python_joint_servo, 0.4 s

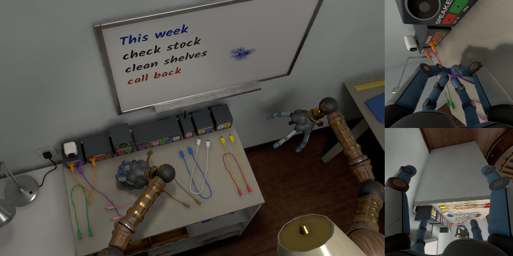R joints 61 57 -68 78 81 -91 -115, 744 -404 94, 9 49 -86, -59 73 36, 195, tips 0 -110 179, 109 0 179, 0 109 179, -109 0 179. L joints 54 60 -98 101 8 -103 147, 757 424 80, 41 67 -61, 37 -74 -56, 14, tips 0 21 178, 14 0 174, 0 -13 174, -22 -3 178. Torso joints 297. Base. Camera 67 357 1755, 44 -17 -88, -29 -96 4
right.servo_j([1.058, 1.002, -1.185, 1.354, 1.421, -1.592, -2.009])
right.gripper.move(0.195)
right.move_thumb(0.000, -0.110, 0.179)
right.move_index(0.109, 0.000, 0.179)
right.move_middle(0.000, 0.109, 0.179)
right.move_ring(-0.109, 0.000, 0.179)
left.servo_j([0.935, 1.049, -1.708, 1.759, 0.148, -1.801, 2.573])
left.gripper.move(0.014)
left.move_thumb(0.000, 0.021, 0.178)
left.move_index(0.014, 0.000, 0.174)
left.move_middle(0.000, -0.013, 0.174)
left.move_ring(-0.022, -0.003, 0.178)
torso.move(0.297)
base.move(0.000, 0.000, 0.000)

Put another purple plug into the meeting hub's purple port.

left.servo_j([1.046, 1.163, -1.690, 1.970, 0.241, -1.737, 2.428])
left.gripper.move(0.000)
left.move_thumb(0.000, 0.011, 0.173)
left.move_index(0.007, 0.000, 0.171)
left.move_middle(0.000, -0.007, 0.171)
left.move_ring(-0.009, 0.005, 0.170)
